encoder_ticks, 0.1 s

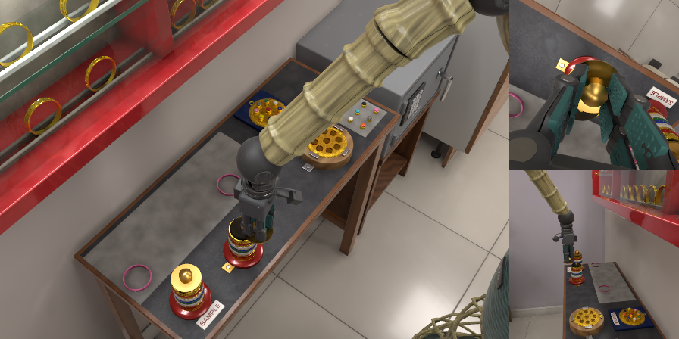R joints 145 -8 21 107 -11 -38 36, 680 17 154, 1 -1 -100, 10 100 -1, 25. Torso joints 595. Base. Camera 479 608 1193, 20 -56 -80, -94 -34 0
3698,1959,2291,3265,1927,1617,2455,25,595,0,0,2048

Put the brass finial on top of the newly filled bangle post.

3677,2008,2333,3266,1821,1605,2267,16,595,0,0,2048
